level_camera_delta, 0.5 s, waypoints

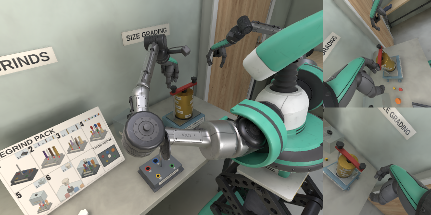R 271 348 901, 0 100 1, -76 0 66, 46, tips 15 17 125, 24 78 126, 6 77 126, -10 40 66, -21 39 59. L 25 343 698, -1 100 0, -39 0 -92, 46, tips 15 -17 124, 23 -77 125, 6 -77 126, -10 -40 66, -22 -39 60. Base. Camera 712, -3 56 83, 100 5 0

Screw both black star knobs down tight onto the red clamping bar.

done
